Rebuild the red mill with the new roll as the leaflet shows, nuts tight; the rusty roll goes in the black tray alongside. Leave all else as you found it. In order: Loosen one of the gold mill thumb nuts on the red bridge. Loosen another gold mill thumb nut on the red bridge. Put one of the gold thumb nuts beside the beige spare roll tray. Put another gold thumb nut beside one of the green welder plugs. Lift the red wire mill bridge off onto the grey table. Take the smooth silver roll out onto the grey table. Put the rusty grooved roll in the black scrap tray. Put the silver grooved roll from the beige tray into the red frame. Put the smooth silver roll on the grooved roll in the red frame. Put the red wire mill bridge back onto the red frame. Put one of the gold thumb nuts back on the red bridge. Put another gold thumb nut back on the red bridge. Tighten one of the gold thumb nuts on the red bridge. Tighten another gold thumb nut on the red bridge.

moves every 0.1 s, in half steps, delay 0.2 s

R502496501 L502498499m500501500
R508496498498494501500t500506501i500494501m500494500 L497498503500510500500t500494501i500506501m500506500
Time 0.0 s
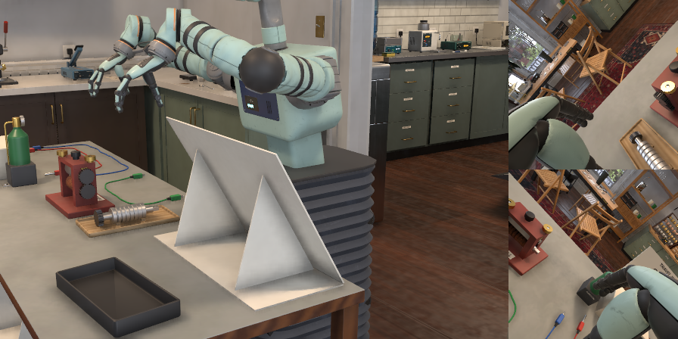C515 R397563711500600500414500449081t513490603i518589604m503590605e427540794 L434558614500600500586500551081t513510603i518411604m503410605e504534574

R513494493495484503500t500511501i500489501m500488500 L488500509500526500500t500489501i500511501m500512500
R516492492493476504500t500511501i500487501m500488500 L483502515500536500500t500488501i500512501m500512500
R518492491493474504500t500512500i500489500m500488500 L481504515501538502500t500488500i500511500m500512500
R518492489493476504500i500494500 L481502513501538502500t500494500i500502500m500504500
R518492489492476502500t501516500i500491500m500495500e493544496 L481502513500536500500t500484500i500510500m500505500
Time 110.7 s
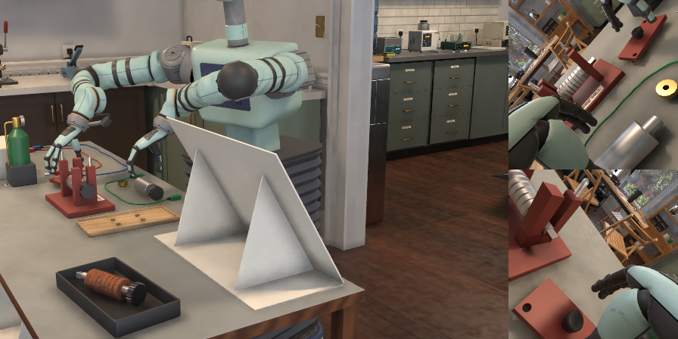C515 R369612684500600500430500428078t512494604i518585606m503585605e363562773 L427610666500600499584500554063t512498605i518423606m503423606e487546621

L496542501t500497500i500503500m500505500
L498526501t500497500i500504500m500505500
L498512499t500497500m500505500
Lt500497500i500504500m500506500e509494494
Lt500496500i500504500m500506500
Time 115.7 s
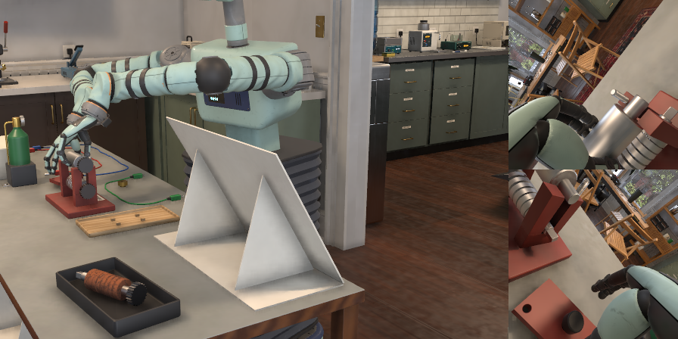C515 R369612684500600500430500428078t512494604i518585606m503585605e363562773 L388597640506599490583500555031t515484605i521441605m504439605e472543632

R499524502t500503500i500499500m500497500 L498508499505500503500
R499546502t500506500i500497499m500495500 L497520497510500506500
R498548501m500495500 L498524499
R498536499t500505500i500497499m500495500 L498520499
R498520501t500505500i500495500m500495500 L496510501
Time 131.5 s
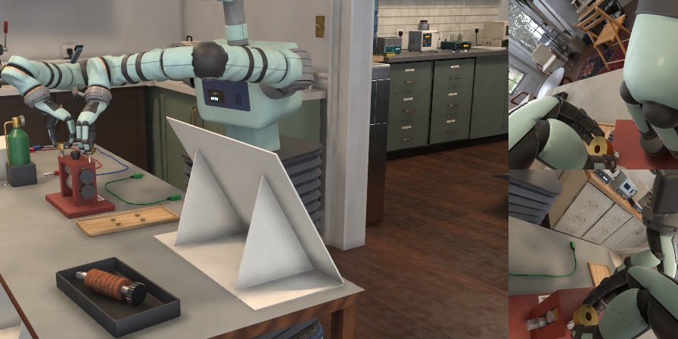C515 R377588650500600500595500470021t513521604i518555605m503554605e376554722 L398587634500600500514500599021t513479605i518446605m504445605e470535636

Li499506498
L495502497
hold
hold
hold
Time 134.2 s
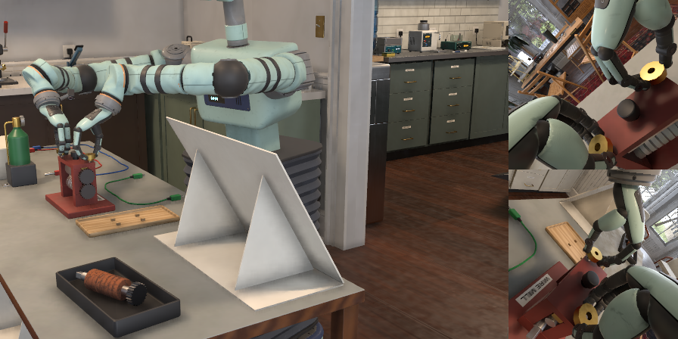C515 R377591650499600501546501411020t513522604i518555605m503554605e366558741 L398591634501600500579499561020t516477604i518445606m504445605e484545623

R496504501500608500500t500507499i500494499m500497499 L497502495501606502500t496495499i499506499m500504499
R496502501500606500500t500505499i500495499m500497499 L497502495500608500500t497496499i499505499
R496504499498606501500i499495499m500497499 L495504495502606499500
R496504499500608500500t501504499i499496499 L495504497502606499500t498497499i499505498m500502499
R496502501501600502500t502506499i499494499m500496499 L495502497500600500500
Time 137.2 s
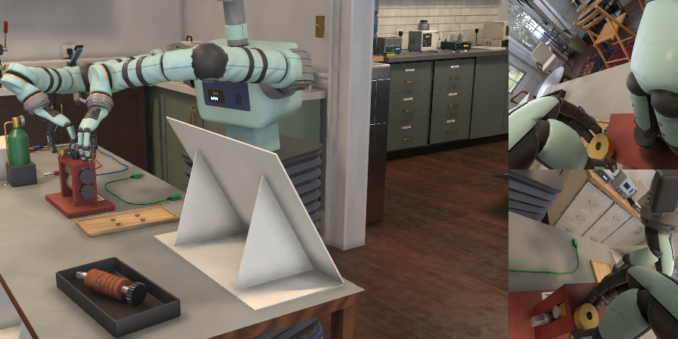C515 R376592650501600500595499469032t513517604i518561606m504561606e376556722 L398592634500600500514500599031t513482604i518439606m503439605e470536636

R496502499502502499500t500505500i500494500m500494500 L496502499500502500500t500496500i500506499m500505500
R495502497502504499500 L496502499500504500500i500505500m500505500
R495502497500506500500t500504500 L496502499500506500500t500496500i500499500
R496502499500516500500t501507498i499494498m500497498 L496502499500516500500i499502499
R496502499500550500500t501517495i499488496m500494497 L496502499499550498500t501487496i499509497m500504498
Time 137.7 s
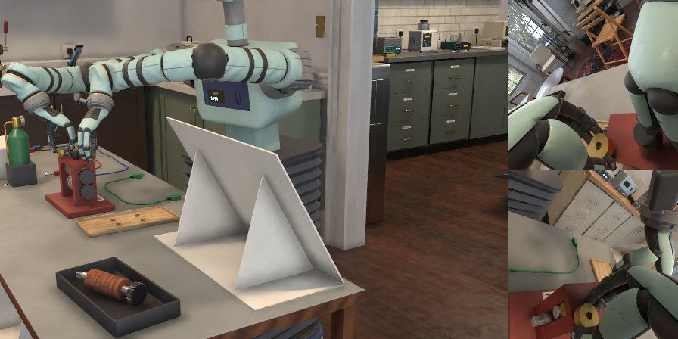C515 R376592650500600501595500468024t513520604i518557606m504557606e376555722 L398592634500600500515500599025t513480604i518443605m503443605e470536636

R496502499500586500500t502524491i499483494m500492496 L496502499499586498500t502479493i499515495m500507497
R496500499498602501500m500492497 L496502499500602500500t502477492i500516495m500507497
R496500499498606499500t503523492i499483494m500492497 L496502499501606502500t502477492i500517495m501508497e583532439
R496502499498606499500 L496500499502608501500
R498502499498606499500 L496502499502608499500
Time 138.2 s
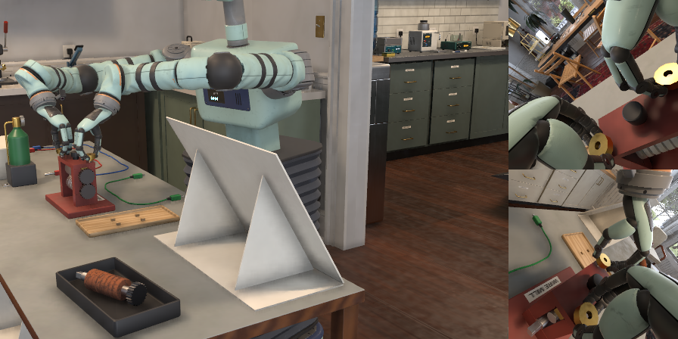C515 R376592650499600501563502422021t512523604i519556605m504555605e368558737 L398592634501600500566500575020t513477604i518444605m503445605e481542626

R498500501498604499500t503522493i498485495m500493498 L495502497500606500500t502477492
R498500501498604499500t503520494i498487496m500495499 L495502497501606502500t502478492i498515495m500507498
R496502499499606498500t504518494i498488496 L495502497502606501500t501480493i498514495m500506498
R496502499500608500500t504515495i499489496 L495502497502606499500t501481494i498513496m500505498
R496502499501608502500t504513496i499490497m501495498 L496502499502606499500t500483495i499512497
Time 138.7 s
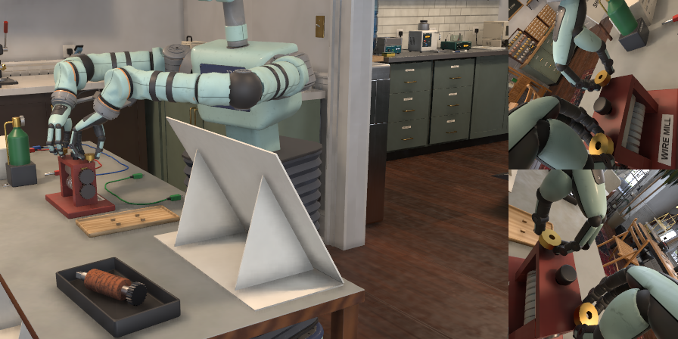C515 R377592650500600500469500405020t511523604i519556605m503555605e364550745 L398592634500600499599499485020t513478604i519444605m504446605e490551620

R496502499501600502500t503512497m501496499 L494502500502600499500t500484495m500504498
R496500499501562502500t502515496i499489497 L494502500500562500500t500485495
R496500499502522501500t503520494i499486496m500494498 L494500502500522500500t500486496i500512496m500504499
R498500499t503522493 Lt499486496i500511496
Ri499486495m500493497 Lt500483495i500513496
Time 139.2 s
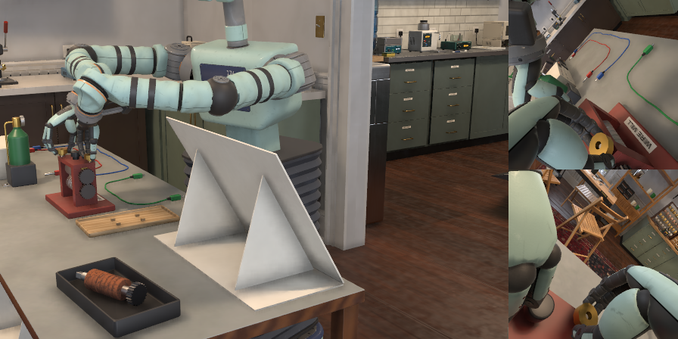C515 R376592650500600499408500460021t513521604i518556605m503555605e370542730 L398592634500600500555501416021t514478604i518444605m503445605e475555630

Rt503516496i499489497m501495499 Lt500486496i499509497
R496502499500494500500t501505499i500496499m500498500 L496502499500494500500t500495499i499503500m500501500
R498502499500482500500t500499500i500501500m500501500 L496502499500482500500t501500500i500499500m500499500
R498502501499448498500t500499500i500501500m500502500 L495502497499448498500t501501500i500498500m500498500
R498502501501412498500t500498500i500502500m500502500e476522552 L495502497499414498500t501501500i500498500m500498500
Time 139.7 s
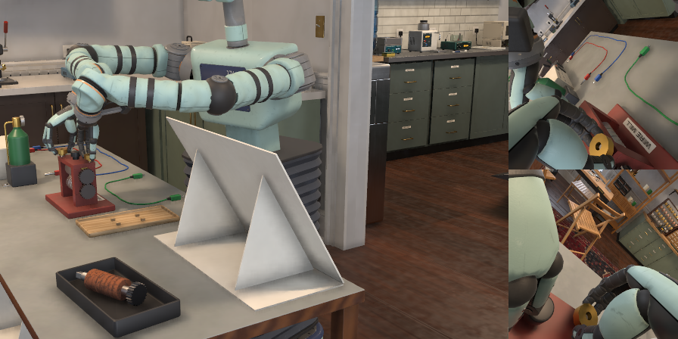C515 R376592650500600500407500462022t512521604i518555605m503555606e371542730 L398592634499600500553500415022t513479604i518444605m503445605e475555630

R496502501500396500500t500498500i500502500m500502500 L496502499500398500500t501502500i500498500m500497500
R496502501499394498500t500496500i500503500m500503500 L498500501501394502500t500503500i500497500m500497500
R494502502499394498500t500498500i500503500m500504500 L498500501501394502500
R494502502498394499500 L496502499501396502500t500501500m500498500
R494502500498394499500i499501500 L496502499502394501500m500498500
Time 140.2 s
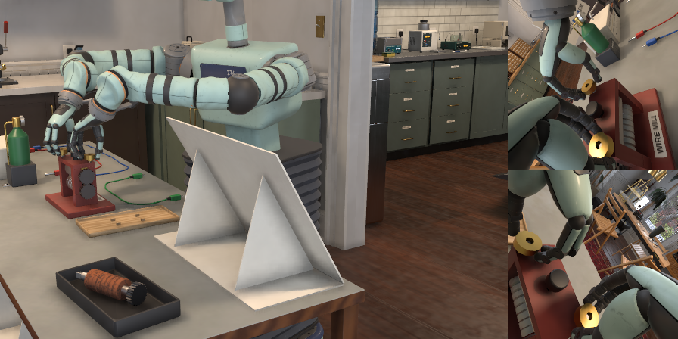C515 R377592650500600501459501409028t512518604i519559606m503558606e365549743 L398592634501600499597499476028t513481604i518440605m503442605e489552620

R493502498499394498500 L496500499502394499500
R496502499499394498500 L496500499500394500500
R498502499499394498500m501500500 L496500499498392501500
R498502499500394500500t501501500 L496500499498394499500
R498502499500400500500 L496498499497400497500
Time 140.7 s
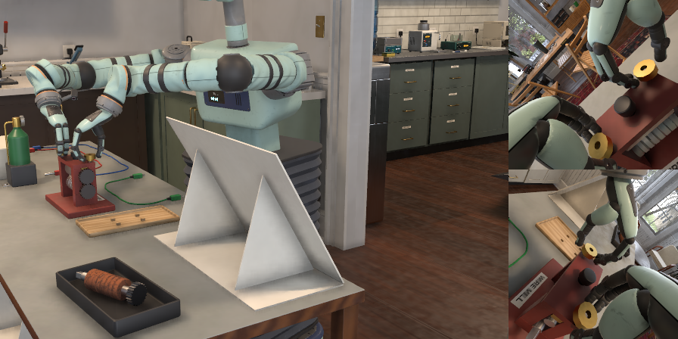C515 R376592650500600500555500416032t512517604i518561606m503561606e367557740 L398592634500600501573499568031t513483604i518439605m503439605e483540624

R498502499502438499500 L496498501498438499500
R498500499502478501500 L496500501499478498500
L496500501499496498500
hold
Rt500502500i500496500m500496500 Lt500497500i500503500m500503500
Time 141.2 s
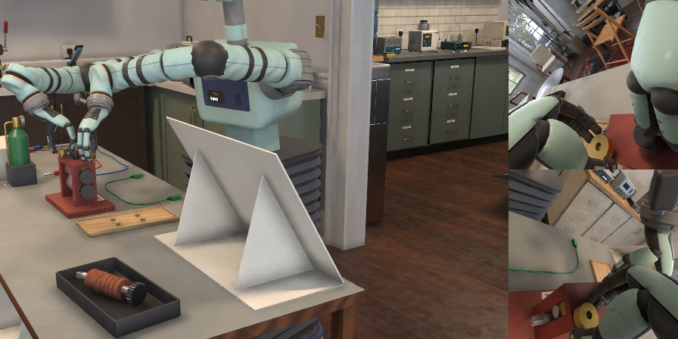C515 R376592650501600500595499470031t513518604i518561606m504561606e376555722 L398592634499600500514500599031t513483604i518439605m503439605e470534636

R496502499500504500500t500504500i500494500m500494500 L496502499499502498500t500495500i500505500m500505500
R496502499500506500500t500504500 L496502499499504498500i500505500m500505500
R496502499500506500500t500504500 L496502499500506500500t499500500i500501500m501500500
R496502499500514500500t500507498i500494498m500497498 L496502499500516500500t500492498i500505498m500501499
R496502499502550499500t501517495i500488496m500494497 L496502501502550499500t501486496i499508497m500503498
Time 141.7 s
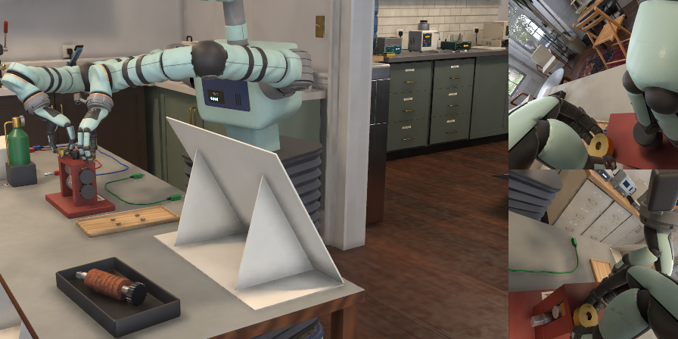C515 R377592650500600500595500468024t513520604i518557606m504557606e375555723 L398592634500600499516501599024t513480604i518442605m503443605e469534636

R496502499502586499500t503524491i499483493m500491496 L496502499502586499500t501489497i499506498m500503499
R496502499500602500500t503523492i499483494m500492497 L498502499500602500500t500488497i500507498e583528431
R496502499498606501500t503523492i499483494m500491497 L498502499500606500500t500486496i500509498m500504499
R496502499498608499500 L495502497500608500500t500484495i500511497
R496502499498606499500 L495502497500608500500t501482494i499513496m501506498
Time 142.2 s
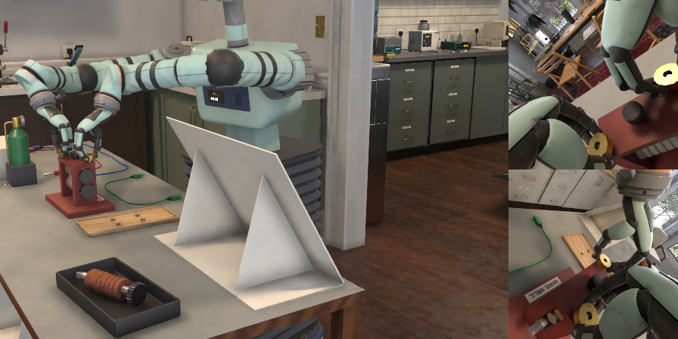C515 R377592650499600502563502422020t513523604i518555605m503555605e368557737 L398592634500600500566500575022t514477604i518443605m503444605e480539626

R496502499498606499500t503521493i498486495m501494498 L495502497502606501500t501480493i499514496m501507498
R496502501498606499500t503518494i498488496m501495498 L495500497502606501500t501479492i499515495
R496502501498606501500t503515496i498489497 L495500497501606502500
R496502499500606500500t503513496i498490497m500495498 L493502498502606499500
R496502499500606500500 L493500498502608499500
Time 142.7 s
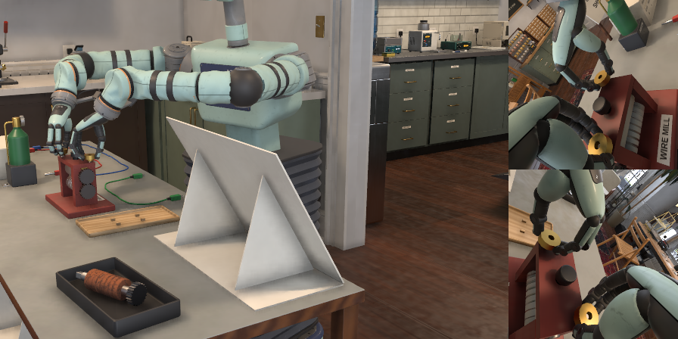C515 R377592650501600501468501405020t512523604i519555605m504555605e364548745 L398592634501600499599499485020t514477604i518444605m503444605e490550620

R496502499501598502500t502512497m500495499 L494500500502600501500
R496500499501562504500t502515496i499488497 L492500500502562501500
R496500499502522501500t502522493i499484495m501493498 L492500500500522500500
Rt503523492 L494500502
Rt502520493i499486495
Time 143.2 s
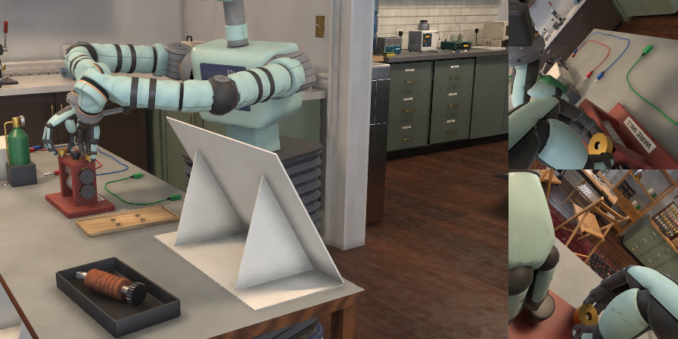C515 R376592650500600499407500462021t513521604i518555605m503554605e371541730 L398592634499600501553501415020t514477604i518444605m503445605e475555630

Rt502517495i499488496m500495498
Rt501512497i500491498m500497499 Lt500484495i500511497m500505498
R498502501500496500500t500504499i500497499m500499499 L494500500500494500500t500494498i500504499m500502499
R498502501500482500500t500499500i500501500m500501500 L494500500500482500500t500501500i500499500m500499500
R498502501500448500500t500499500m500501500e485508529 L493500498499448498500t500501500i499498500m500498500
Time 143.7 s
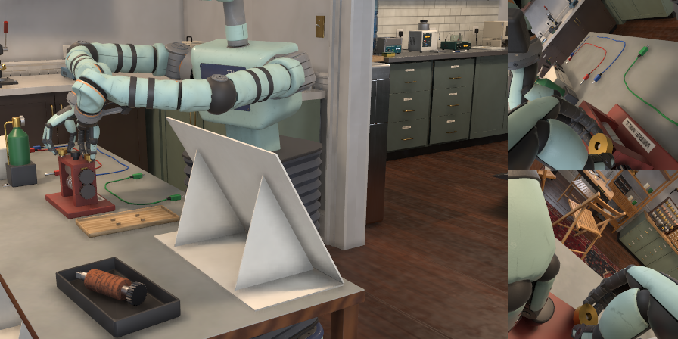C515 R376592650500600500407500463021t513522604i518555606m503555605e371540729 L398592634499600500552500414021t514477604i518444605m503445605e475554630

R498504501499414498500t500498500i500501500m500502500 L495502497499414498500t500501500i499498500m500498500
R496502501499396498500t500498500i500502500m500502500 L498502499500398500500t501501500i500498500m500497500
R496502501500394500500t500496500i500503500m501503500 L498502501501396502500t501502500i500497500m500497500
R496502501499394498500t500498500i500503500 L498502501501394502500
R494502502499394498500m500503500 L496500501502394501500t500502500i500499500m500498500
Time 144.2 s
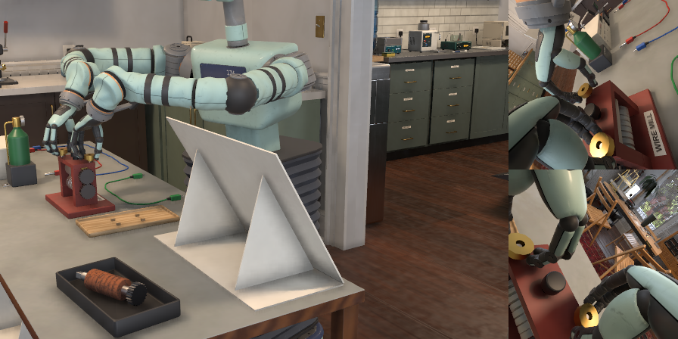C515 R377592650500600501450501413027t513519604i518558606m503558605e366545741 L398592634501600499594499466027t514480604i518441605m503442605e487553621

R494502500498394499500 L496500499502394501500t499501500
R495502497499394498500 L496502499500394500500
R496502499499394498500 L496502499498394499500
R496502499499394498500 L495500497498394499500
R496502499499394498500 L496500499499394498500t499500501e438456555
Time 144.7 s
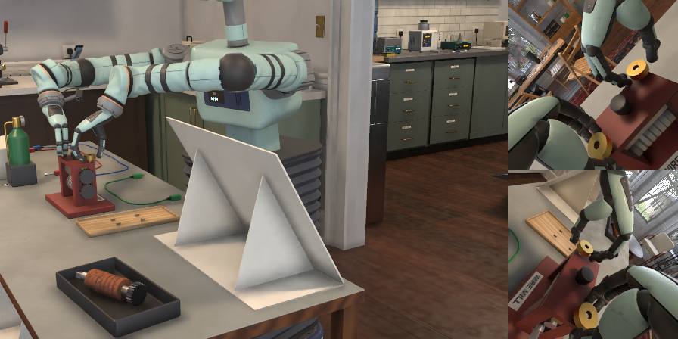C515 R376592650499600501546501411031t513517604i518561606m504561605e365554743 L398592634500600501580499560030t513482604i518439605m503439605e486541622

R498502499500400500500 L496498501498400499500
R499500498500438500500 L496498501498438499500
R499500498502478501500 L496498501498478499500
R498500499502496501500
hold
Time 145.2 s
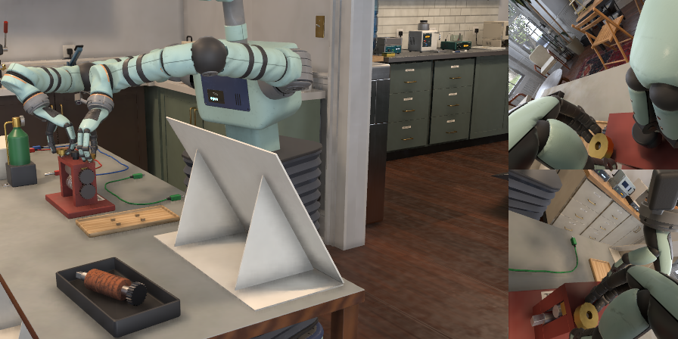C515 R376592650501600499595499468032t513517604i518561606m504561605e375555723 L398592634499600500516500599031t513482605i518439605m503439605e470532636

hold
R496504499500502500500t500503500i500496500m500497500 Lt500496500i500501501m500502501
R496502499500504500500t500505500i500494500m500495500 L496502499502504499500t500494500i500504501m500504501
R496502499502508499500m500495500 L496502499502508499500i500504500m500504500
R496502499502516499500t500504501i500498500 L496502499500514500500t500497499i500502499m500501499
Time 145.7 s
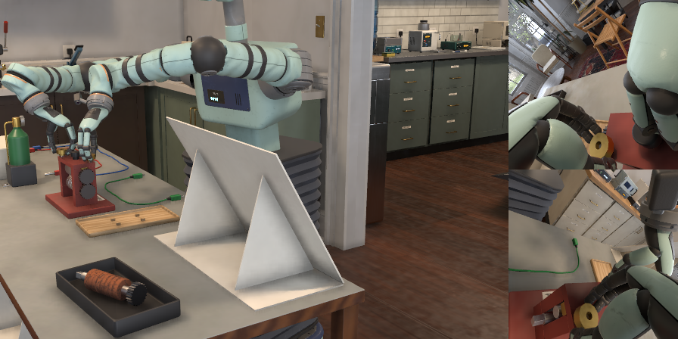C515 R376592650500600500595500469029t513518604i518559606m504560605e376555722 L398592634500600500515500599028t513480605i518440605m503440605e469532637

R496502499500550500500t500508498i500493498m500498499 L496502499499548498500t501489497i500506498m500502499
R496502499500586500500t501517495i499487496m500495498 L495502497499586498500t502480493i499512496m500505498
R496502499500602500500t502523492i499483494m500493497 L495502497500604500500t502475490i499516495m500507497
R496502499498606501500i499483494m500493497 L497502497502606501500t501476491
R495502497498606499500t503523491i499481493m500491496 L497502495502606501500m501507497
